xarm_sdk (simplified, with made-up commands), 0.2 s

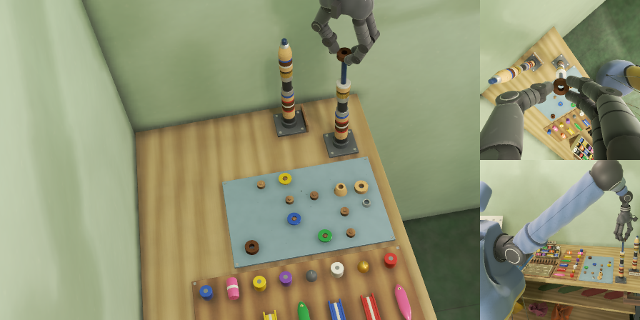R 517 -734 323, 0 0 -100, -80 60 0, 21, tips 0 -23 176, 15 20 177, -15 21 177. Base. Camera 696 202 1220, 5 -60 -80, -99 6 -11
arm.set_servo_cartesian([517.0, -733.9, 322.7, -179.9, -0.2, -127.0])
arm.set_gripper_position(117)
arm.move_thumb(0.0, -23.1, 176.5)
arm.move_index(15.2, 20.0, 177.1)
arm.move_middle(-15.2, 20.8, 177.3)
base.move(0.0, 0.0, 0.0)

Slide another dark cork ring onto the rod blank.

arm.set_servo_cartesian([516.6, -733.9, 310.9, -180.0, -0.2, -127.0])
arm.set_gripper_position(33)
arm.move_thumb(0.0, -10.8, 172.5)
arm.move_index(15.2, 10.4, 174.1)
arm.move_middle(-15.2, 10.5, 174.1)
